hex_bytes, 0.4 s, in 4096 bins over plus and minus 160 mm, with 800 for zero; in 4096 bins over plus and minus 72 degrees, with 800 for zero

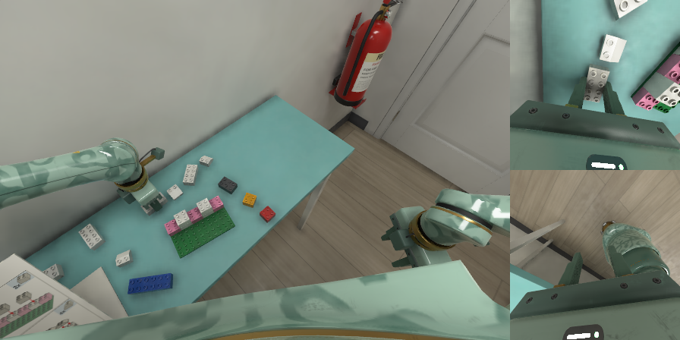R 316 550 136, -1 100 1, 12 1 -99, 48. L -285 601 279, 0 100 0, 72 0 -69, 30. Base. Head -9 57. Camera 621, 0 84 54, 100 0 0

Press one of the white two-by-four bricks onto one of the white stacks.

8008008008008008008F48459205B78047FC85AFFF800800800800800
